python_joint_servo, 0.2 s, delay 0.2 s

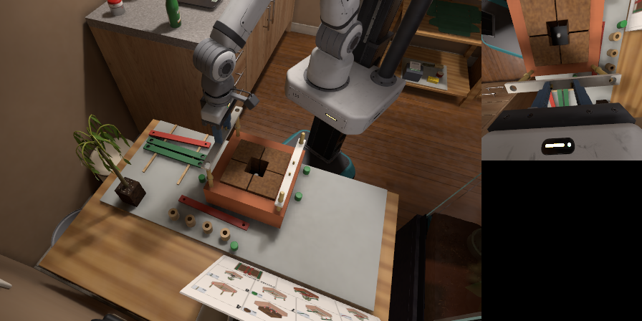R joints 1 22 108 0 51 65, 552 -10 225, -1 0 -100, 91 41 0, 45. Torso joints 489. Camera 857 387 797, -39 -42 -82, -72 70 -1
arm.servo_j([0.022, 0.383, 1.881, 0.006, 0.884, 1.128])
arm.gripper.move(0.045)
torso.move(0.489)

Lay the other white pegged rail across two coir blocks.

arm.servo_j([0.019, 0.392, 1.886, -0.005, 0.870, 1.137])
arm.gripper.move(0.035)
